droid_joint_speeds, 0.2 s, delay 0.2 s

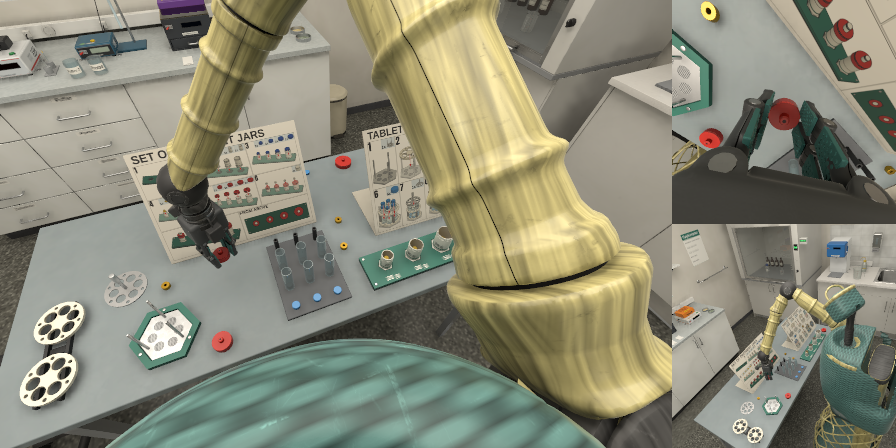R joints 127 -3 37 110 -54 -34 45, 604 105 979, 0 0 -100, 50 -86 0, 36. Torso joints 759. Base. Head -20 51. Camera 122 -25 1602, 59 -21 -78, -34 -94 0

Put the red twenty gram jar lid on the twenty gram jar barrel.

[0.05, 0.37, 0.02, 0.30, -0.33, -0.10, -0.67, 1.00, 0.000, 0.000, 0.000, 0.00, 0.00, 0.00]
